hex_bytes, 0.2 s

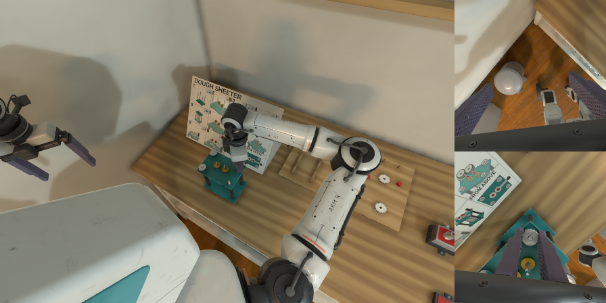R -27 717 403, 0 100 0, 8 0 -100, 24. L -523 542 322, 0 100 0, 95 0 30, 128. Base. Camera 890, -8 84 54, 100 10 0

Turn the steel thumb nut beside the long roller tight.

8008008008048059E9FFF800800800800800800000800800800
